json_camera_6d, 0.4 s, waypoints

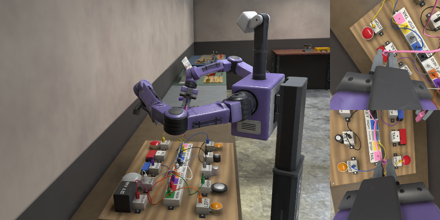R 108 -3 1725, -25 95 -16, -97 -25 3, 12. L -48 54 1617, 27 74 62, 59 38 -71, 16. Base. Camera 749, -4 -96 -29
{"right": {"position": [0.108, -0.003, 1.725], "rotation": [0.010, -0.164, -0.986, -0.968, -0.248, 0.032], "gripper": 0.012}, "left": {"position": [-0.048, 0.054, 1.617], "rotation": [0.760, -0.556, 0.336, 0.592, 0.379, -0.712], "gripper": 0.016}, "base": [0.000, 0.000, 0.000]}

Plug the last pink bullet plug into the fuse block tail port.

{"right": {"position": [0.106, 0.120, 1.733], "rotation": [-0.170, -0.261, -0.950, -0.984, -0.011, 0.179], "gripper": 0.000}, "left": {"position": [-0.045, 0.156, 1.640], "rotation": [0.666, -0.685, 0.296, 0.570, 0.212, -0.794], "gripper": 0.000}, "base": [0.000, 0.000, 0.000]}
